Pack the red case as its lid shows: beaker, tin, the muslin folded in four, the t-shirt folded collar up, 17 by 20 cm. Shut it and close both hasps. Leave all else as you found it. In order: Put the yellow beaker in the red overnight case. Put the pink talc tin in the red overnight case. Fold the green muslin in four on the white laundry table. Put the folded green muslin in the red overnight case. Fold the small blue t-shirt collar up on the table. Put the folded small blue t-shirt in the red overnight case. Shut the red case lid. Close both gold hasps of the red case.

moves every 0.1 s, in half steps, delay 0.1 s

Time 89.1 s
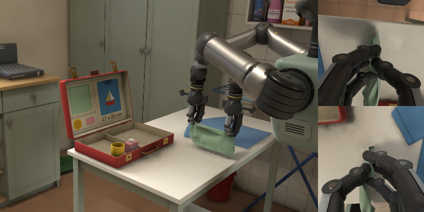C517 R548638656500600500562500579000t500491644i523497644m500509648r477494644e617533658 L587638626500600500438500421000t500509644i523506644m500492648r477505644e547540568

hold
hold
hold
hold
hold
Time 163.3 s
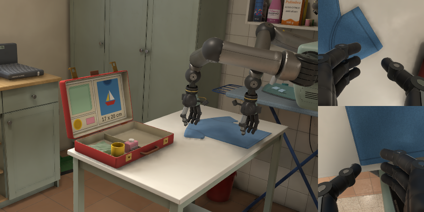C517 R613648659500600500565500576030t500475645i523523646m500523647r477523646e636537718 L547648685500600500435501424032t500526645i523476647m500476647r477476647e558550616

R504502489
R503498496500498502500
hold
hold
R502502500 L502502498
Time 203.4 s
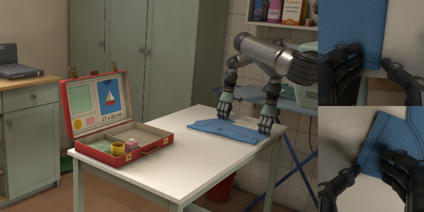C517 R606663760498600498439497421031t500475645i523524646m500524647r477524647e674558770 L652663706498600498562503579031t500525645i523476646m500476646r477476646e601547677

hold
Rt500501501i500499500m500498500r500498500 Lt500499500i500501500m500501500r500501500
Rt500504500i500496500m500495500r500495500 Lt500496500i500505500m500504500r500505500
hold
Rt500504500i500496500m500495500r500495500 Lt500496500m500504500
R501502496t500504500i500496500m500495500r500495500 Lt500496500i500505500m500504500r500504500
Rt500504500i500496500m500495500r500495500 Lt500496500m500504500r500504500
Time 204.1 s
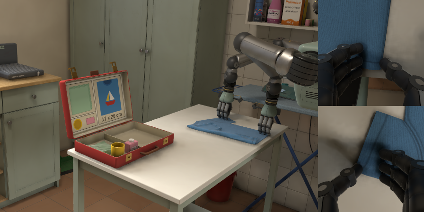C517 R606663761498600498438497421023t500479644i523520646m500519647r477519647e674558770 L652663706498600498562503579024t500522644i523480646m500480646r477480646e601547677

Ri500496500m500495500r500495500 Lt500496500i500504500r500504500
Rt500503501i500496500m500495500r500495500 Lt500496500i500504500m500504500r500504500
Rt500503501i500496500m500495500r500495500 Lt500496500i500504500r500504500
Rt500503501i500496500m500495500r500495500 Lt500496501i500504501m500503501r500504501
Rt500504500i500496500m500495500r500495500 Lt500496501i500504501m500503501r500504501
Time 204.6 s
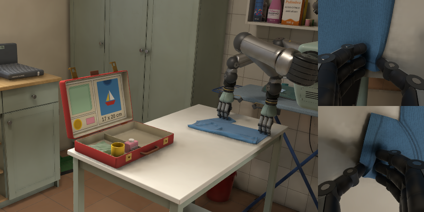C517 R606663761498600498439497421012t500483645i523515646m500512647r477512647e674558770 L652663706498600498562503579014t500517644i523486646m500485646r477486646e601547677

Rt500505500i500496500m500494500r500495500 Lt500496500i500504500m500504500r500504500
Ri500496500m500494500r500494500 L501504496t500495500i500506500m500505500r500505500
Rt500504500i500495500m500494499r500494499 Lt500494500i500506500m500505500r500505500
Rt500504500m500494499r500494499 Li500505500m500505500r500504500
Rt500504500i500495500m500494499r500494499 Lt500495500i500505500m500505500r500505500
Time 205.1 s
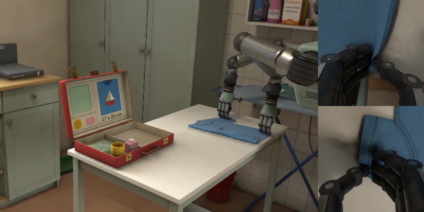C517 R605663761498600498439497421001t500488645i523509646m500507647r477505647e674558770 L652663706498600498562503579004t500511645i523492647m500490647r477492646e601547677

Rt500499500i500495500m500493499r500496500 Lt500494500i500505500m500505500r500505500
R502504498498500500500i500495500m500498499 L500504498t500494499i500505500m500505500
Ri500495500 Lt500493499i500505500m500501500r500505500
R502504498t500503499i500499499m500496498 Lt500493497i500503498m500505498r500502499
Rt500508498i500498499m500493498r500498499 Lt500488494i500505497m500508497r500504498
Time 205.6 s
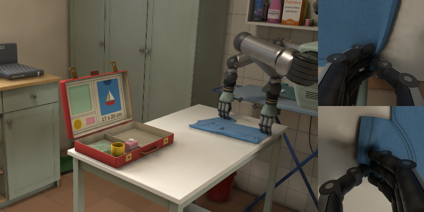C517 R605663761498600497438496421001t500487645i523503647m500506647r477500646e674559770 L652663706498600499562502579000t500508646i523498647m500491648r477498647e601547677

Rt500512495i500496497m500491496r500495497 Lt500484492i500507496m500511496r500506497
Rt500513494m500490496
Ri500496498r500496498
Rm500489496
Li500501500
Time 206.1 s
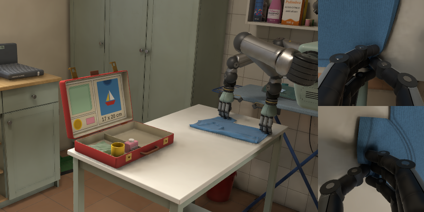C517 R606663761498600497438496421000t500489644i523499644m500507648r477495644e674559770 L652663706498600498562502579000t500507646i523504644m500490647r477504644e601547677

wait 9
R501502496
hold
R501500496 L499502496
hold
R501498496 L501500496
hold
Rt500512495
R502498498
hold
hold
hold
hold
hold
R499492496502500500500 L500496498
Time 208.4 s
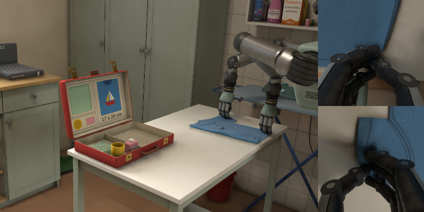C517 R606663761498600497438496421000t500490644i523499644m500507648r477495644e674558770 L652663706498600498562502579000t500507646i523504644m500490647r477504644e601547677

R499486494502500498500 L500494498500500498500
R498478491502500498500 L498490498
R494472489505500497500 L499486496502500498500
R490466486505500497500 L499482496
R489462482505500497500 L499478496502500498500
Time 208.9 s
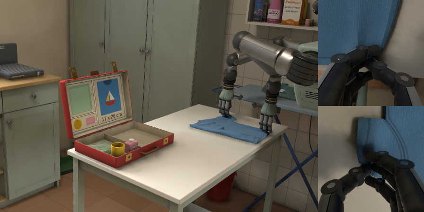C517 R604657759500600500439499421000t500490644i523499644m500508648r477495644e672555769 L652660706499600499562501579000t500499642i523504644m500490648r477504644e600545675

R486462479505500497500 L497478493505500497500
R484466475503500496500m500487495 L496480491505500497500i500501500
R481468472503500496500t500511495e470470476 L494482491505500495500
R479470470e469460472 L492482490505500495500
R479474470502500498500 L492482488507500497500t500506503i500491503m500507498r500492503
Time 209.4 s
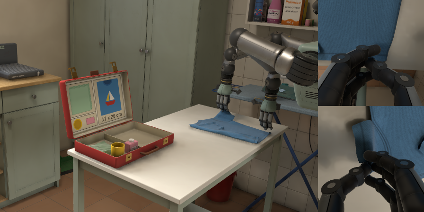C517 R600648752502600502439503421000t500491644i523499644m500508649r477495644e666547764 L650655704503600503562495579000t500499642i523505644m500489649r477504644e594542671

R479478470502500498500i500499500 L492484486507500497500
R481482472502500498500r500499500 L494490489505500495500i500492502
R482488474 L494494491t500502501r500497501
R486492479 L494496491502500498500i500499500
R492494486e485490485 L497496493502500498500
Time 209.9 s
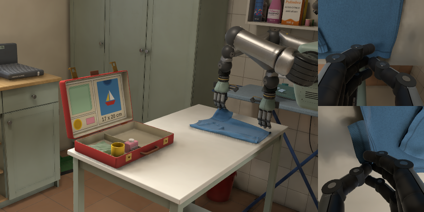C517 R595644746503600504439505421000t500492644i523498644m500509649r477494644e660545759 L648652702506600508562490578000t500504644i523496646m500490649r477497646e589540667

R498496491t500510495
L501498496
hold
hold
Rm500485494
hold
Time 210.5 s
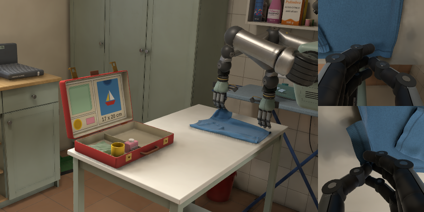C517 R594644745503600504439505421000t500493643i523498644m500509649r477494644e659544758 L648652701506599508561490578000t500505644i523496646m500491649r477497646e588540666

Lt500501500
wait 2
Li500501500
Lt500499500
Lr500501500
hold
Lt500500499
Lt500501500r500499500
Lr500499500
Lt500499500r500500499
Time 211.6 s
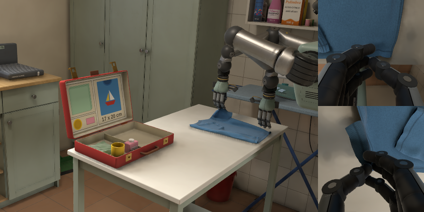C517 R594644745503600504439505421000t500493643i523498644m500509649r477494644e660544758 L648652701506599508561490578000t500505644i523497646m500491649r477497646e588540666

Lm500505498
Lr500501500
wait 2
Lm500504498
Lt500500499
Lt500500499
hold
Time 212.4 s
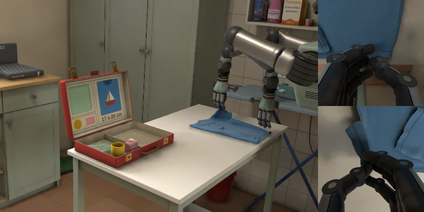C517 R594644745503600504439505421000t500493643i523498644m500509649r477494644e660544758 L648652701506599508561490578000t500505643i523497646m500491648r477498646e588540666

Lt500499500m500505498
Lt500498500
hold
hold
Lt500499500m500504498
hold
hold
hold
hold
Lt500500499
hold
hold
Lt500499500
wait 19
Lt500500499m500503498
hold
hold
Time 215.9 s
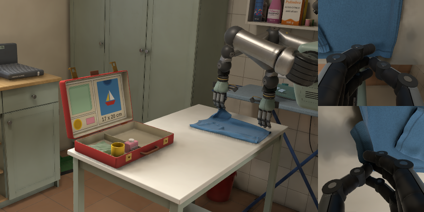C517 R594644745503600504439505421000t500494643i523498644m500509650r477494644e660544758 L648652701506599508561490578000t500505643i523497646m500491648r477498646e588540666

hold
Lt500499500
hold
Lm500504499
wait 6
Ri500499500
hold
